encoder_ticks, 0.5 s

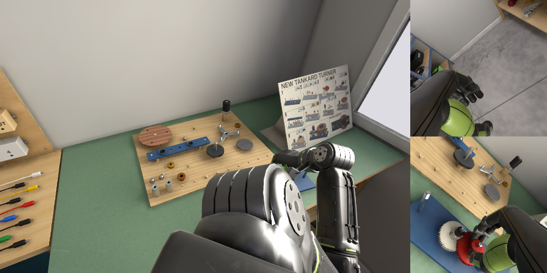R joints -36 -1 102 120 62 -87 -32, -40 -564 60, -1 -4 -100, 72 -70 2, 15, tips 15 31 124, 24 61 125, 7 62 125, -10 43 56, -22 41 51. L joints -47 59 92 132 68 -109 41, 221 533 284, 1 0 -100, -71 -71 -1, 41, tips 15 -19 124, 21 -75 125, 4 -75 125, -13 -75 121, -28 -76 109. Torso joints 466. Base. Head -70 40. Camera 46 -79 595, 26 -72 -64, -94 -34 0
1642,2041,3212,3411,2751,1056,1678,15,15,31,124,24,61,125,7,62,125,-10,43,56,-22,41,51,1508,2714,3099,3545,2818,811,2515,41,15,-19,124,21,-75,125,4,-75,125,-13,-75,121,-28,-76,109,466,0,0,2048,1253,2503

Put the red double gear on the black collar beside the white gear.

1643,2041,3212,3410,2750,1056,1678,40,15,19,124,24,73,125,7,74,125,-10,39,61,-21,39,57,1508,2714,3099,3545,2818,811,2515,40,15,-19,124,21,-75,125,4,-75,125,-12,-75,121,-28,-77,109,466,0,0,2048,1253,2503
